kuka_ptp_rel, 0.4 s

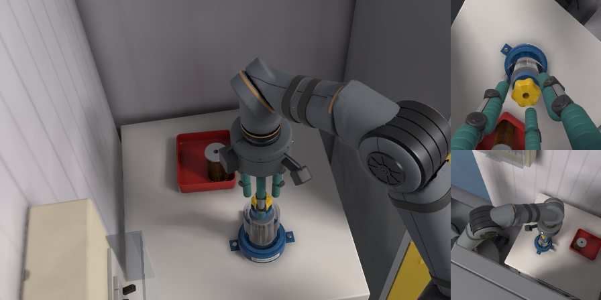R joints 10 -50 24 87 -23 81 -62, 506 218 171, 0 0 -100, -98 18 0, 46. Torso joints 794. Camera -72 317 1089, 61 -4 -79, -14 -99 -5

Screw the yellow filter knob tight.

PTP_REL {A1 0.90, A2 -1.08, A3 0.52, A4 -0.79, A5 -0.05, A6 0.45, A7 -39.30}
GRIP(6.3)
